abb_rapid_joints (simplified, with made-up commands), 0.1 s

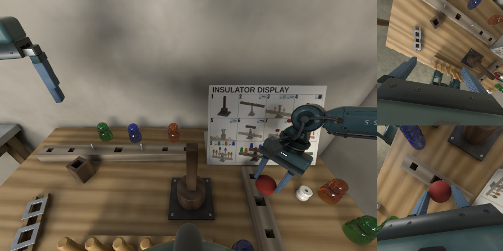R joints 106 58 -123 110 -67 67 -91, 375 -230 103, -23 25 -94, 73 68 0, 53. L joints 126 63 -92 107 116 -113 65, 368 302 380, -1 0 -100, 27 -96 0, 110. Torso joints 355. Base. Head 0 40. Camera 114 0 533, 76 0 -64, 0 -100 0
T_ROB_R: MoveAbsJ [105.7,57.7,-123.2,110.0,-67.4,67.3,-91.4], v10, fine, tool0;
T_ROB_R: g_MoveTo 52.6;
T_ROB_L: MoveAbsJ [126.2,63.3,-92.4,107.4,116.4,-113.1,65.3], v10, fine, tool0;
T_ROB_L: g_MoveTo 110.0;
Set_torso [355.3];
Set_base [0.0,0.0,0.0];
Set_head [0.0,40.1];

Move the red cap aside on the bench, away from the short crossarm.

T_ROB_R: MoveAbsJ [106.6,65.2,-124.7,114.4,-70.5,69.2,-93.2], v300, fine, tool0;
T_ROB_R: g_MoveTo 42.7;
T_ROB_L: MoveAbsJ [126.2,63.3,-92.4,107.5,116.3,-113.1,65.3], v10, fine, tool0;
Set_base [0.1,0.1,0.0];
Set_head [0.2,40.2];
